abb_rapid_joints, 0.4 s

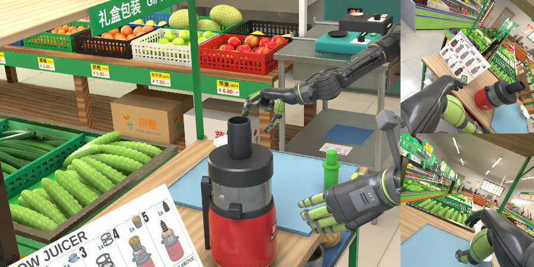R joints 57 94 -75 129 5 -47 110, 473 -403 204, 57 6 -82, 76 -42 50, 62, tips 15 8 124, 24 85 125, 6 85 126, -10 41 66, -22 39 59. L joints 7 50 45 134 97 -97 85, 332 284 347, 15 -88 -45, -89 -32 32, 96, tips 15 12 123, 21 -106 124, 4 -106 125, -13 -107 122, -28 -104 102. Torso joints 474. Base. Camera 453 1290 905, 10 -91 -40, -99 -8 -6
T_ROB_R: MoveAbsJ [56.9,94.3,-74.8,129.2,4.5,-46.7,109.5], vmax, fine, tool0;
T_ROB_R: g_MoveTo 62.2;
T_ROB_R: Set_thumb [14.9,8.1,124.3];
T_ROB_R: Set_index [23.5,85.2,125.0];
T_ROB_R: Set_middle [6.3,85.4,125.5];
T_ROB_R: Set_ring [-10.0,40.6,65.9];
T_ROB_R: Set_little [-21.7,38.8,59.2];
T_ROB_L: MoveAbsJ [7.2,50.4,45.5,134.2,96.7,-97.3,84.9], vmax, fine, tool0;
T_ROB_L: g_MoveTo 96.0;
T_ROB_L: Set_thumb [15.0,12.0,123.1];
T_ROB_L: Set_index [21.1,-105.7,124.2];
T_ROB_L: Set_middle [4.0,-106.2,125.3];
T_ROB_L: Set_ring [-12.5,-106.9,121.5];
T_ROB_L: Set_little [-28.1,-104.4,102.2];
Set_torso [474.2];
Set_base [0.0,0.0,0.0];

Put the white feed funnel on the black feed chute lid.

T_ROB_R: MoveAbsJ [48.6,91.2,-85.0,116.1,-31.1,-52.0,131.0], vmax, fine, tool0;
T_ROB_R: g_MoveTo 62.6;
T_ROB_R: Set_thumb [14.9,7.6,124.2];
T_ROB_R: Set_index [23.9,85.2,125.0];
T_ROB_R: Set_middle [6.3,85.7,125.3];
T_ROB_R: Set_ring [-10.0,40.7,66.1];
T_ROB_R: Set_little [-21.5,38.8,59.2];
T_ROB_L: Set_thumb [15.0,11.9,123.1];
T_ROB_L: Set_index [21.1,-105.6,124.2];
Set_base [-0.2,0.0,0.0];
